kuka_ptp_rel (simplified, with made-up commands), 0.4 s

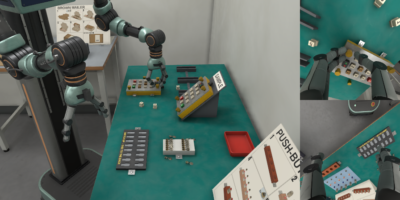R joints 13 -7 101 -7 -114 -91, 476 -204 202, 0 0 -100, 0 100 0, 126, tips 0 -75 146, 12 74 147, -12 74 147. L joints -12 19 100 19 -87 62, 351 336 56, 0 0 -100, -52 -86 0, 18, tips 0 18 146, 12 -17 146, -12 -17 147. Torso joints 889. Base. Camera 1030 -571 679, -53 66 -54, 80 61 -4

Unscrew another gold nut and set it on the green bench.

L: PTP_REL {A1 -0.13, A2 0.28, A3 0.02, A4 0.29, A5 0.08, A6 -48.10}
L: GRIP(18.3)
